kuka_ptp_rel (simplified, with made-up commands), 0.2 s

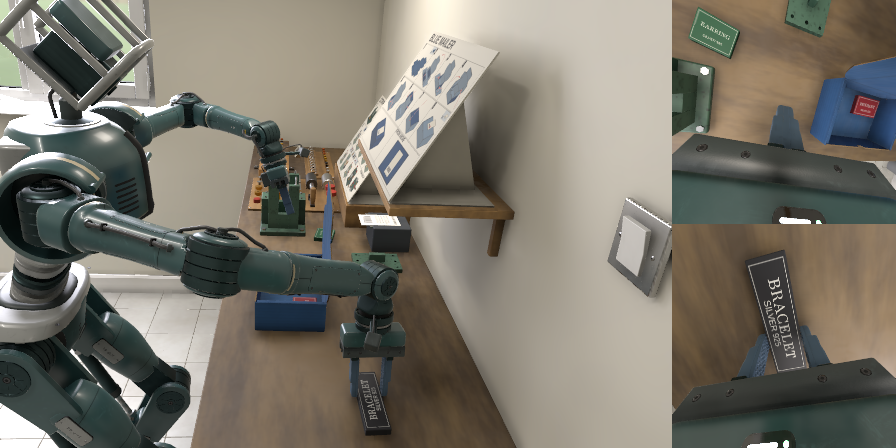R joints 90 35 -111 62 -89 76 -62, 580 -323 819, -1 -17 -99, -100 2 1, 45. L joints 96 67 -96 115 -93 66 -135, 472 255 936, 32 -23 -92, -9 -97 21, 0. Torso joints 349. Base. Camera 360 -1093 1487, 16 90 -40, 99 -15 7

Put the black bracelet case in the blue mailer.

R: PTP_REL {A1 -0.01, A2 0.08, A3 0.01, A4 -0.07, A5 0.01, A6 0.00, A7 -0.16}
R: GRIP(37.8)
L: GRIP(0.3)
